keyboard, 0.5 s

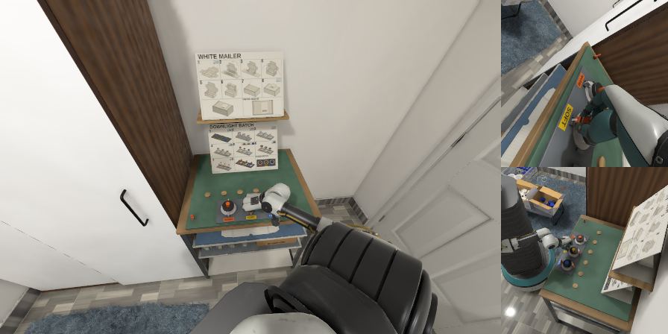R 0 703 461, -3 94 33, -100 -2 -3, 0, tips 15 36 124, 16 57 125, 5 34 84, -10 43 56, -22 41 51. Base. Head -43 42. Camera 753, 0 67 74, 100 0 0

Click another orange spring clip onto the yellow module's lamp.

> d3 f9 k1 q1 middle 1 0 3
